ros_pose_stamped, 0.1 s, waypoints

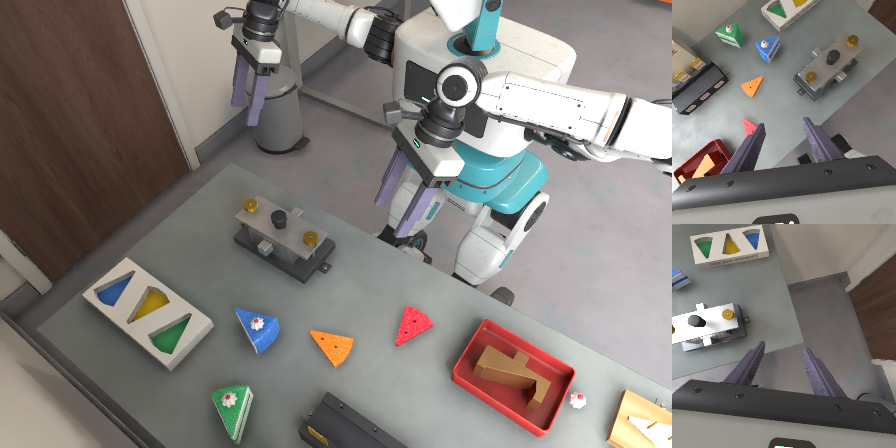R 412 -327 194, 37 -9 -93, -23 -97 0, 70. L 411 101 193, 35 -13 -93, -39 -92 -1, 70. Camera 833 434 832, -41 -47 -78, -72 70 -5
right_pose: {position: {x: 0.4115, y: -0.3271, z: 0.1938}, orientation: {x: 0.975, y: -0.113, z: 0.190, w: 0.022}}
right_gripper: {position: 0.0696}
left_pose: {position: {x: 0.4114, y: 0.1014, z: 0.1934}, orientation: {x: 0.962, y: -0.196, z: 0.187, w: 0.032}}
left_gripper: {position: 0.0699}

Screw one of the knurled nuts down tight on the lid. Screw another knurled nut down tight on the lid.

right_pose: {position: {x: 0.4119, y: -0.3270, z: 0.1934}, orientation: {x: 0.975, y: -0.114, z: 0.189, w: 0.022}}
left_pose: {position: {x: 0.4108, y: 0.1024, z: 0.1946}, orientation: {x: 0.965, y: -0.181, z: 0.188, w: 0.034}}
